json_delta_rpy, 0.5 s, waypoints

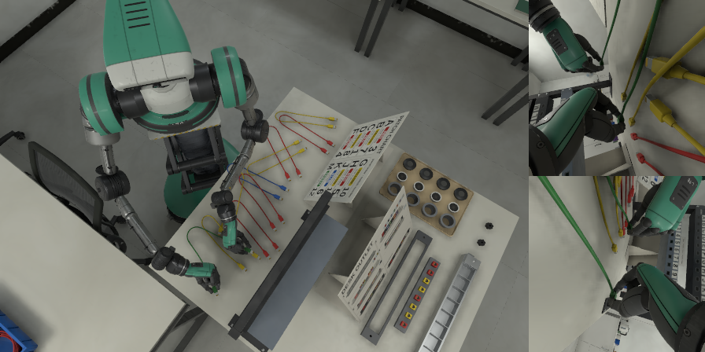R 661 -22 46, 79 16 -59, -19 98 1, 2, tips 15 35 125, 16 59 125, 7 45 63, -10 43 56, -22 41 51. L 555 123 42, 55 60 -58, -74 67 0, 2, tips 16 -35 124, 16 -59 125, 7 -45 63, -10 -44 56, -22 -42 51. Base. Camera 761 142 1310, -35 9 -93, 25 97 0

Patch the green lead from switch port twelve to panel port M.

{"right": {"position": {"x": 19.5, "y": -78.0, "z": 72.4}, "rotation": {"roll": -0.9, "pitch": 3.1, "yaw": 2.9}, "grip": 0.00, "thumb": {"thumb_x": 1.2, "thumb_y": 8.8, "thumb_z": -3.1}, "index": {"index_x": 1.5, "index_y": -9.5, "index_z": -3.0}, "middle": {"middle_x": -0.1, "middle_y": -0.5, "middle_z": 0.2}, "ring": {"ring_x": -0.1, "ring_y": 0.2, "ring_z": -0.3}, "little": {"little_x": 0.3, "little_y": 0.0, "little_z": 0.0}}, "left": {"position": {"x": 17.0, "y": -79.7, "z": 41.7}, "rotation": {"roll": -0.3, "pitch": -0.1, "yaw": -8.7}, "grip": 0.00, "thumb": {"thumb_x": 1.5, "thumb_y": -13.2, "thumb_z": -4.3}, "index": {"index_x": 2.0, "index_y": 13.3, "index_z": -4.8}, "middle": {"middle_x": 0.0, "middle_y": -0.1, "middle_z": 0.0}, "ring": {"ring_x": -0.1, "ring_y": -0.1, "ring_z": -0.3}, "little": {"little_x": 0.4, "little_y": 0.0, "little_z": 0.2}}, "base": {"forward": -0.1, "left": 0.2, "turn_left": 0.0}}
